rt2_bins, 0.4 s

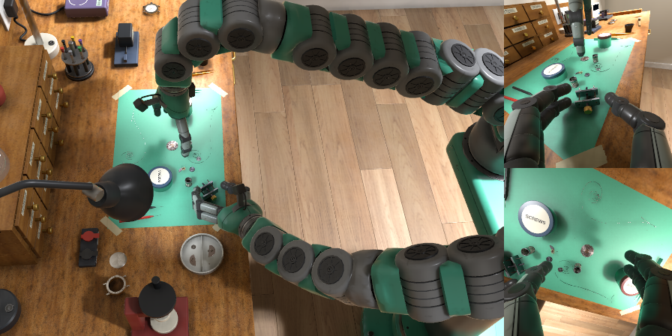R 835 -284 961, 9 -1 -100, 36 -93 4, 107, tips 0 -62 146, 12 61 147, -12 62 147. L 762 -138 922, 44 -81 -39, -90 -39 -20, 49, tips 0 34 145, 12 -32 146, -12 -32 146. Camera 789 461 1951, -10 -53 -84, -99 13 3

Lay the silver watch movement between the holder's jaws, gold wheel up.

0 130 129 117 128 130 128 89 128 133 128 128 117 127 128 117 127 128 128 128 128 128 128 185 128 123 128 128 133 128 128 133 128
